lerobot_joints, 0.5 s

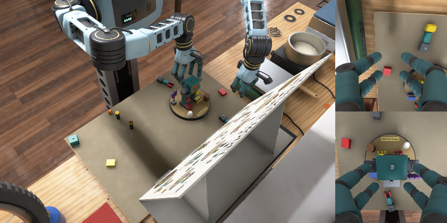R joints 102 12 -103 112 -99 80 10, 388 29 1022, 28 -2 -96, 3 -100 3, 69, tips 19 -41 130, 19 44 131, -19 31 130, -19 -30 130. L joints 94 32 -104 77 -84 79 -44, 553 171 986, 0 0 -100, 3 -100 0, 31, tips 19 24 131, 19 -24 131, -19 -23 131, -19 23 131. Torso joints 765. Base. Camera 853 -526 1796, -42 40 -81, 67 74 2
{"right_j1.pos": 101.8, "right_j2.pos": 11.7, "right_j3.pos": -102.7, "right_j4.pos": 112.4, "right_j5.pos": -99.2, "right_j6.pos": 80.2, "right_j7.pos": 9.9, "right_grip.pos": 62, "right_thumb_x.pos": 19.0, "right_thumb_y.pos": -41.1, "right_thumb_z.pos": 130.5, "right_index_x.pos": 18.6, "right_index_y.pos": 44.0, "right_index_z.pos": 130.7, "right_middle_x.pos": -18.6, "right_middle_y.pos": 30.6, "right_middle_z.pos": 129.9, "right_ring_x.pos": -18.6, "right_ring_y.pos": -30.2, "right_ring_z.pos": 130.0, "left_j1.pos": 93.7, "left_j2.pos": 32.2, "left_j3.pos": -103.9, "left_j4.pos": 77.5, "left_j5.pos": -84.3, "left_j6.pos": 78.9, "left_j7.pos": -43.7, "left_grip.pos": 28, "left_thumb_x.pos": 18.9, "left_thumb_y.pos": 23.7, "left_thumb_z.pos": 130.9, "left_index_x.pos": 18.6, "left_index_y.pos": -23.6, "left_index_z.pos": 131.0, "left_middle_x.pos": -18.6, "left_middle_y.pos": -23.3, "left_middle_z.pos": 131.0, "left_ring_x.pos": -18.6, "left_ring_y.pos": 23.3, "left_ring_z.pos": 130.8, "t1.pos": 765.5, "forward.pos": 0.0, "left.pos": 0.0, "turn_left.pos": 0.0}

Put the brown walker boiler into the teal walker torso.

{"right_j1.pos": 104.4, "right_j2.pos": 15.0, "right_j3.pos": -99.2, "right_j4.pos": 105.6, "right_j5.pos": -93.8, "right_j6.pos": 83.6, "right_j7.pos": 4.7, "right_grip.pos": 54, "right_thumb_x.pos": 18.9, "right_thumb_y.pos": -38.7, "right_thumb_z.pos": 131.3, "right_index_x.pos": 18.6, "right_index_y.pos": 38.2, "right_index_z.pos": 130.9, "right_middle_x.pos": -18.6, "right_middle_y.pos": 37.9, "right_middle_z.pos": 130.8, "right_ring_x.pos": -18.6, "right_ring_y.pos": -37.5, "right_ring_z.pos": 130.9, "left_j1.pos": 93.7, "left_j2.pos": 32.1, "left_j3.pos": -103.9, "left_j4.pos": 77.3, "left_j5.pos": -84.3, "left_j6.pos": 78.9, "left_j7.pos": -43.8, "left_grip.pos": 28, "left_thumb_x.pos": 19.0, "left_thumb_y.pos": 23.6, "left_thumb_z.pos": 130.9, "left_index_x.pos": 18.6, "left_index_y.pos": -23.5, "left_index_z.pos": 131.1, "left_middle_x.pos": -18.6, "left_middle_y.pos": -23.5, "left_middle_z.pos": 131.0, "left_ring_x.pos": -18.6, "left_ring_y.pos": 23.4, "left_ring_z.pos": 130.6, "t1.pos": 765.4, "forward.pos": -0.1, "left.pos": -0.1, "turn_left.pos": 0.0}
